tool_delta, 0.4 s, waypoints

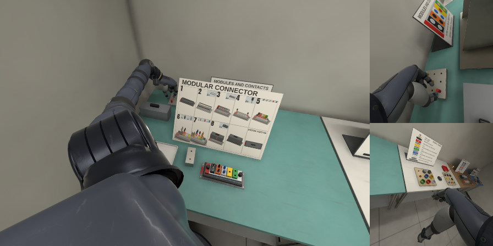R 495 309 -204, 0 100 0, 85 0 52, 96, tips 15 -12 123, 21 106 124, 4 106 125, -13 107 122, -28 104 102. L -80 581 717, 0 100 0, -93 0 -36, 8, tips 15 -31 124, 16 -64 126, 6 -43 74, -10 -41 66, -21 -39 59. Base. Head 59 49. Camera 646, 0 75 66, 100 0 0

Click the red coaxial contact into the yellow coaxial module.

R500500500 L499499530500500500499t500500500i500500500m500500500r500500500l500500500 B500500500
